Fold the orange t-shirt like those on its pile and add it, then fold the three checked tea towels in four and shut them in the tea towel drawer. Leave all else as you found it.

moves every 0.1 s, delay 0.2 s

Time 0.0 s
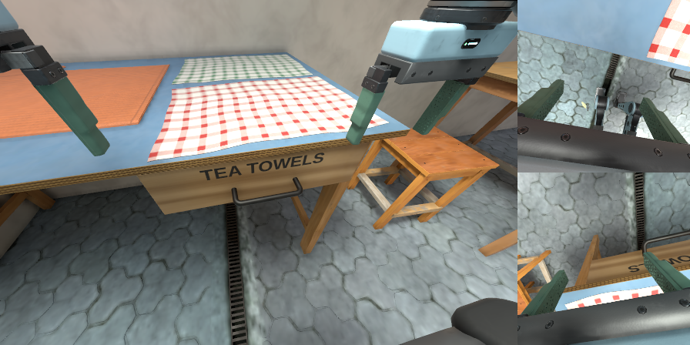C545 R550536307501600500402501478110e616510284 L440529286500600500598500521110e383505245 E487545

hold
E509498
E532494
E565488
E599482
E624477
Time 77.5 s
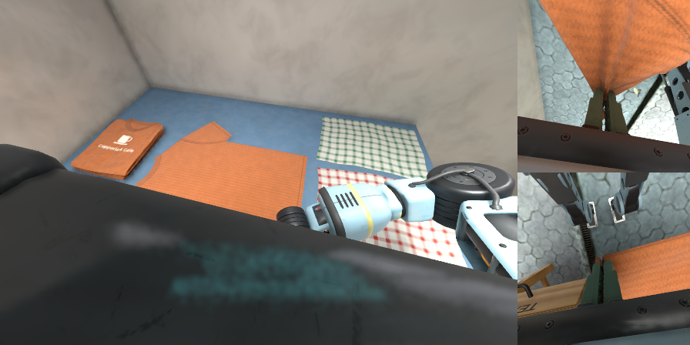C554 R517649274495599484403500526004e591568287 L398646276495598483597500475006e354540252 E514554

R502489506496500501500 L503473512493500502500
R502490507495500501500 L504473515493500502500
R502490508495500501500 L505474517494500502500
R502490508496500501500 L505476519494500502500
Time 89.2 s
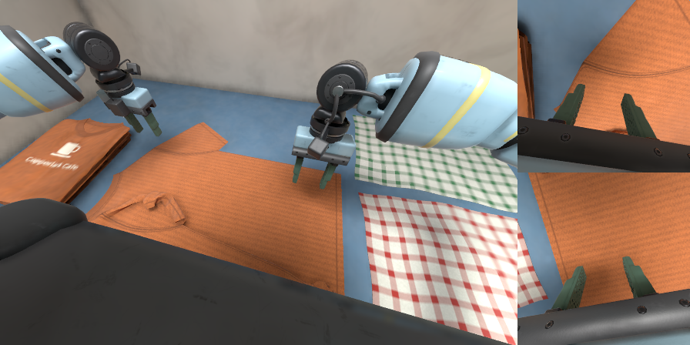C554 R531589306494597475403500526054e597534275 L417587350500600500597500474054e372541289 E514554

hold
hold
hold
L501500500
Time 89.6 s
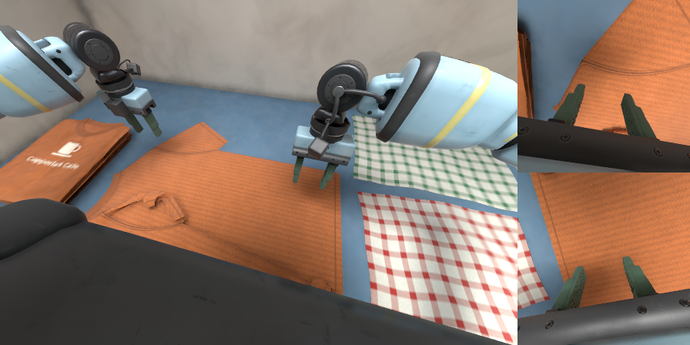C554 R531589306494597475403500526054e597534275 L417587351500600500597500474054e372541289 E514554

R502501502501504499500 L503501504500504500500
R504501504501508499497 L506502508500508500500
R507501506502512498500 L510502511500512500500
R509502508502514497500 L512503514500514500497
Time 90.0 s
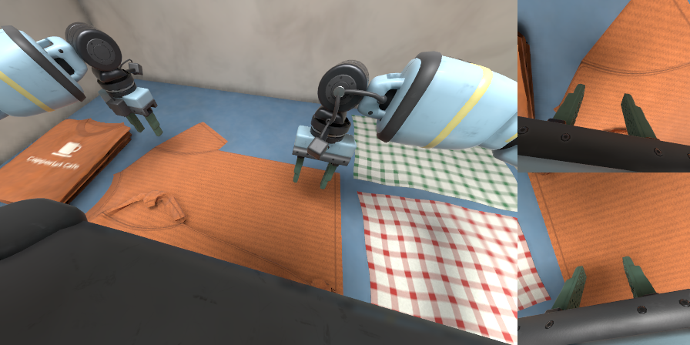C554 R532589307494597476404501529053e597534275 L418587352500600500596500471054e373541290 E514554

R510503508502515497500 L513504515500515500500
R511504508503516497500 L513504515500516500500
R510504508503516497500 L512504515500516500500
R510504508503516498496 L512505514500516500500
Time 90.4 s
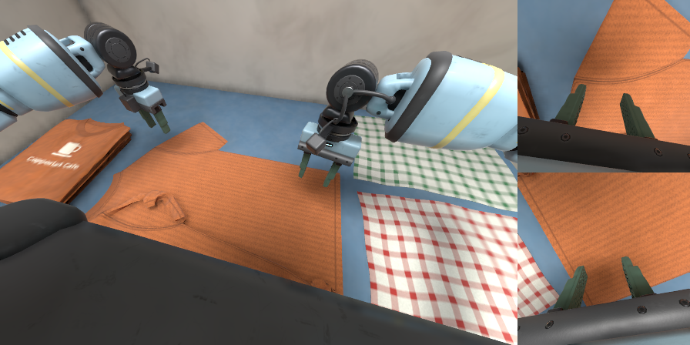C554 R536590310493598481413503549051e600533274 L423589357500600500587499451051e378542295 E514554

R510504507503516498500 L511506514500516500500
R511505506502516497495 L511506514501516500500
R511505507502516497500 L511506513501516500500
R510505507503516497500 L510506513500516501497
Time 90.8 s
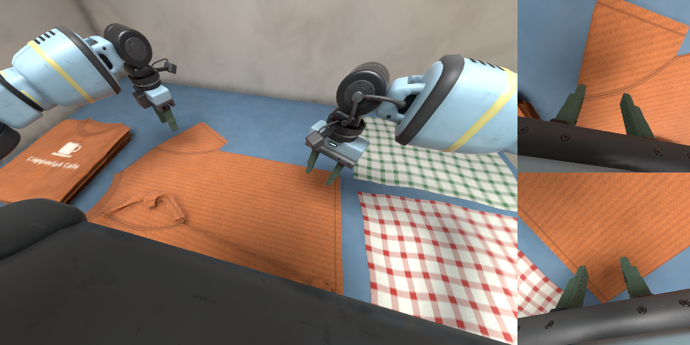C554 R540592313492599487427503568046e603533272 L428591364501600499573499432051e384543300 E514554

R510506506503515497500e505495496 L510506513500516501500
R511506506503515497497e505496496 L510506512500516500500
R511505506502516497500 L509506512500516500500
R511506505502516497500 L509507511500516500500
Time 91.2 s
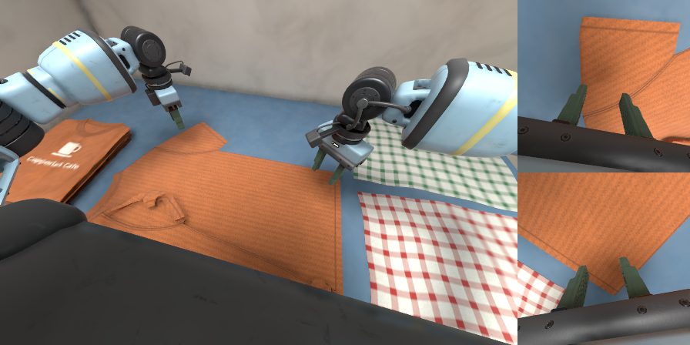C554 R545594315494600492445503583043e605532270 L433593369500600500555500416048e390544305 E514554

R511507505503516497500 L509507511500515500500
R511507505503516497497 L509507511500515500500e513500506
R512507505502516498500 L508507511501516500500e513498507
R512506505502516498500 L508507511501516500497
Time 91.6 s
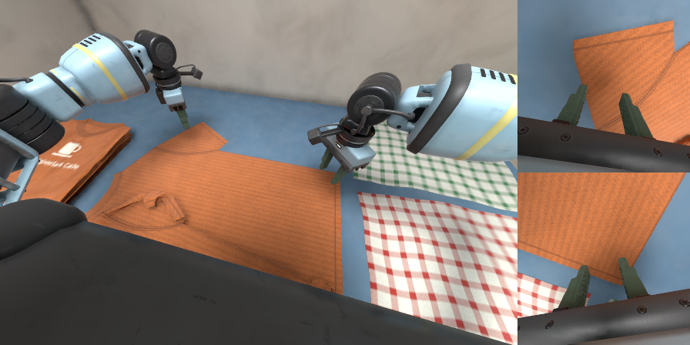C554 R549597318498600497467502594040e607532269 L436597374500600499534499406048e397545308 E514554

R511507504501516498500 L508507510500516500500
R510508504500516499497 L507508510500516500500
R511509504500516500500 L506509509500516500500
R512509503500516500500 L507510509500516500500
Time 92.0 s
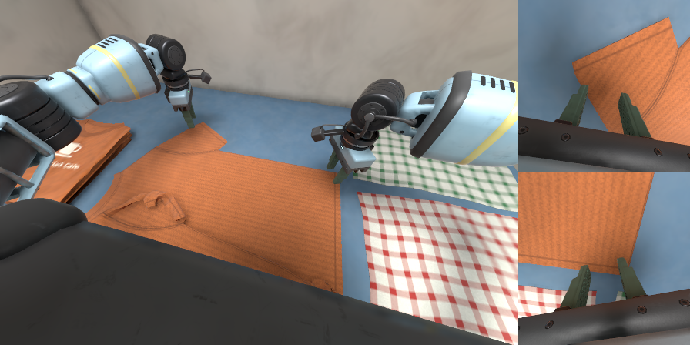C554 R554600320500600500490500600037e609533268 L440600379500600500510500401045e403545311 E514554

R512510502500516500500 L506510509500517500500
R511510502500516500500 L506509508500516500500
R508508502500512500500 L505507506500512500500
R506505502500508500497 L503505504501508500500
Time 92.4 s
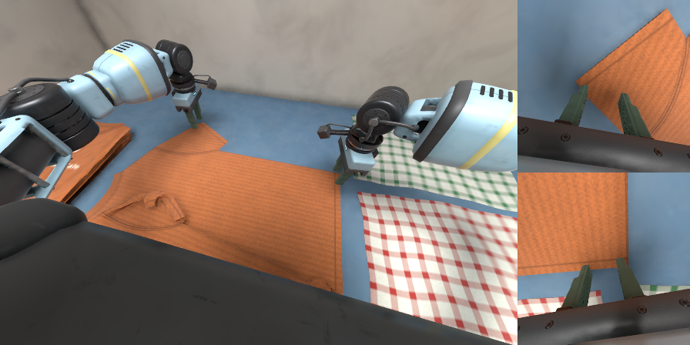C554 R559604321500600500515500599037e610535266 L442604383500600500485500401045e409547313 E514554

R503503501500505500500 L501503502501505500500
hold
hold
hold
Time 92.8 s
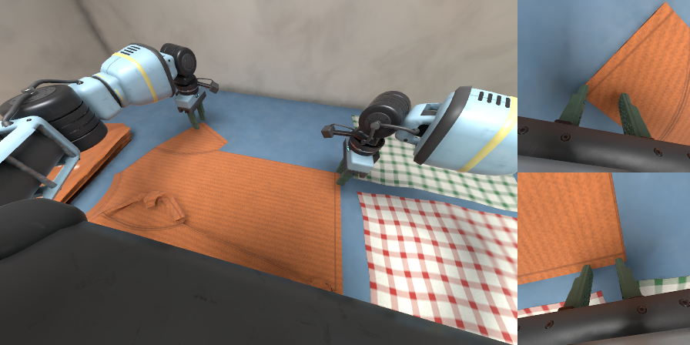C554 R561606321500600500526500597034e611537266 L444606384500600500474500403045e412548314 E514554

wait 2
R500502501 L499503500
R499505502 L497506501
R499509503 L495509501
R499510503501499500500 L495509501499500500500
R499508503e497501503 L496508501
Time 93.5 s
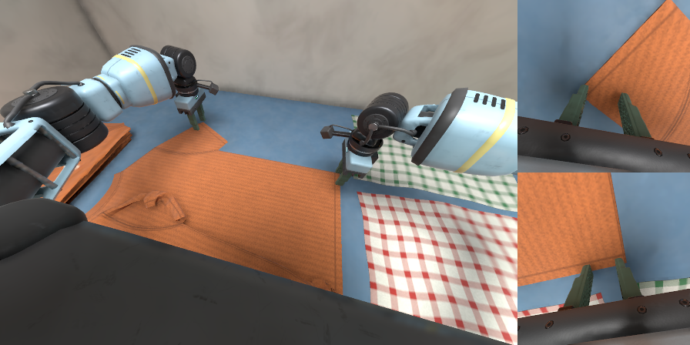C554 R561607322500600500526500597034e611537266 L443608384500600500475500403045e412549314 E514554

R499505502 L498506501
R499503501
hold
hold
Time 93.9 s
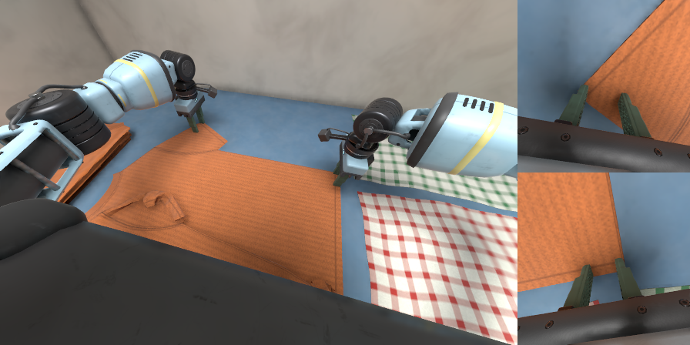C554 R561610323500600501525500597034e610538267 L441610385500600499475499403045e413550314 E514554

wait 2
L500501500
R500502500 L500502500
R500503500 L500503500
R500504500 L500504500500500501497
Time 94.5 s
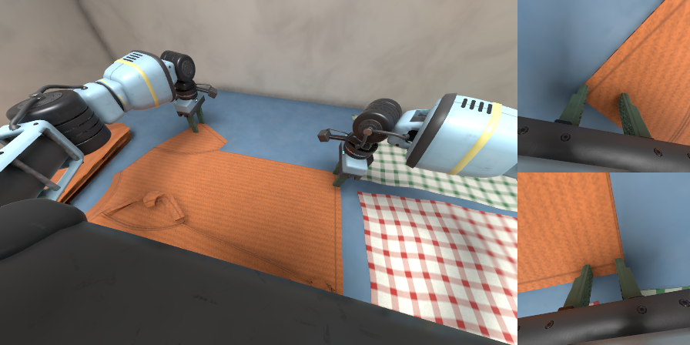C554 R561610323500600501525499597034e610538267 L441610385500600499475500403045e413550314 E514554

R500503500 L500504500
R500504500
hold
hold
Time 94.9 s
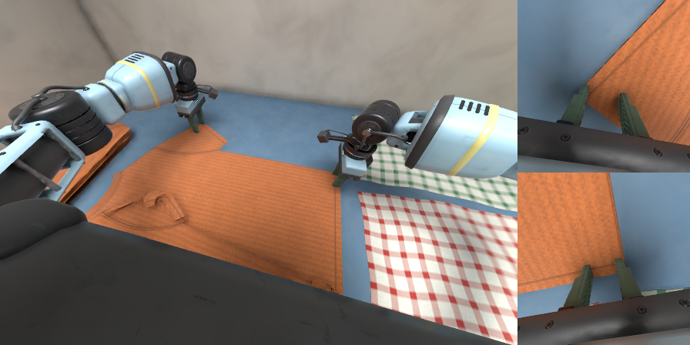C554 R561611323500600501525499597034e610539267 L441611385500600500475500403042e413551314 E514554

R500503500500500500496 L500504499500500500496
R500503499 L499504498
R500503499500500500495 L499504497499500500494
R500504498 L499504497
R500503498500500500496 L499504497499499500494
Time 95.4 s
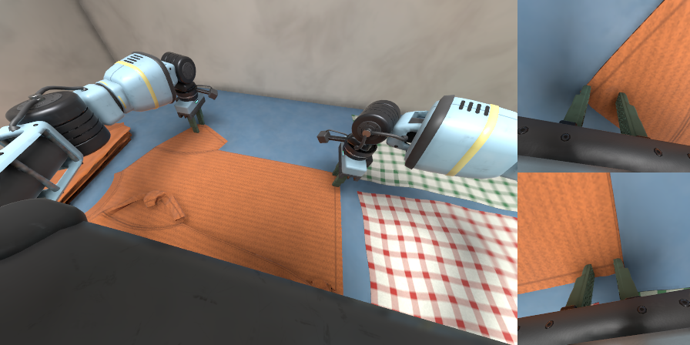C554 R561611323500600501525499597025e610539267 L441611384500600500475500403033e412551314 E514554

R500503497 L498504496
R500504498499500499495 L498504496500500500495
R500504498 L499504497
R500503498500500500496 L499504497499500500494
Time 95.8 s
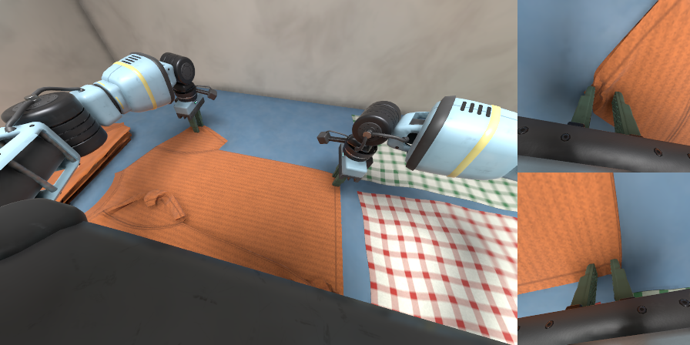C554 R560611322500600501525499597016e610539267 L441611383500600500475500403022e410551313 E514554

R500503497 L499504497
R500504498500500500497 L498504497499500501494
R499504497 L498504496
R499503497499500500497 L499504497500500500497
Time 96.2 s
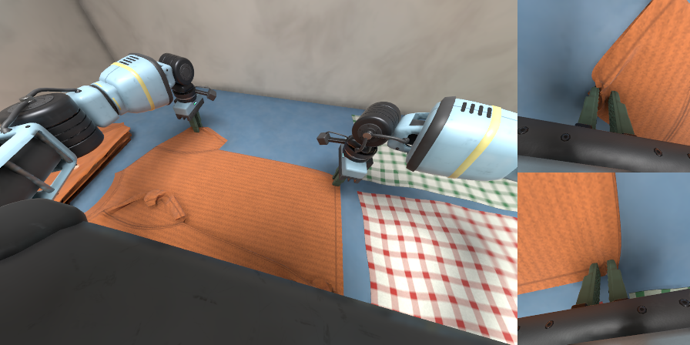C554 R560611321500600501525499597009e611539267 L441611382500600500475500403011e409551313 E514554

L499504497
R500504498 L499504497
L498504496
R500504497 L498504497499500501500
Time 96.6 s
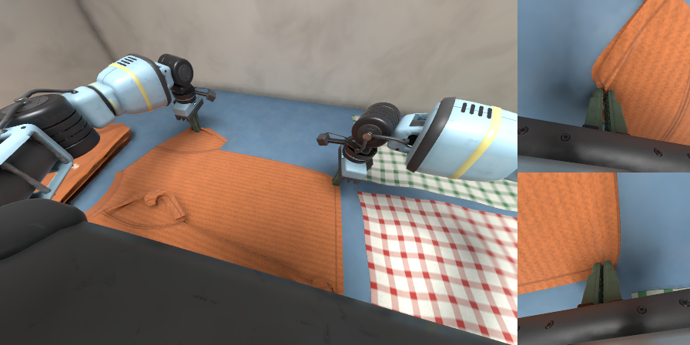C554 R560611320500600500525500597003e611539267 L441611381500600501475501403005e407551312 E514554

L499504498
R500503499
hold
R500504499
